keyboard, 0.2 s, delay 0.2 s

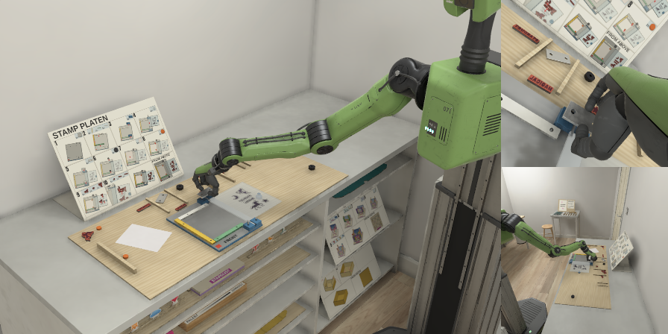R -131 1026 1649, 2 100 4, -73 -1 68, 13, tips 17 27 107, 18 65 108, 6 46 63, -10 43 56. Base. Camera 1067, 1 49 87, 100 -2 0

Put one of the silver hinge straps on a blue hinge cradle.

> f2 x13
